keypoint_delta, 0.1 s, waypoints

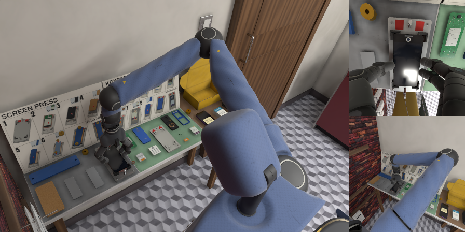R -181 1019 783, 0 100 0, 81 0 59, 61, tips 0 -42 169, 15 41 171, -15 41 171. Base. Camera 1057, 6 69 73, 100 -9 0

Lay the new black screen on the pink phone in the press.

R501482488471494501487503513t500492507i500508507m500508507 B500500500
